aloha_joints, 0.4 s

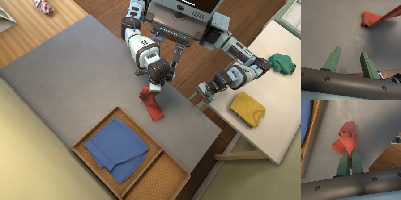R joints 144 -5 -86 43 -78 105 -59, 601 16 226, 1 1 -100, -94 -33 -1, 6. L joints 131 68 -82 118 89 -67 14, 542 267 141, 47 -33 -82, -60 -80 -2, 45. Torso joints 294. Base. Camera 981 25 1041, -37 0 -93, -34 93 14
[2.280, 1.192, -1.438, 2.060, 1.558, -1.172, 0.251, 0.41, 2.516, -0.088, -1.497, 0.751, -1.358, 1.840, -1.030, 0.06, 0.294, 0.000, 0.000, 0.000]

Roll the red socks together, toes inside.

[2.280, 1.192, -1.438, 2.060, 1.558, -1.172, 0.251, 0.41, 2.516, -0.089, -1.497, 0.749, -1.359, 1.840, -1.029, 0.03, 0.294, 0.000, 0.000, 0.000]
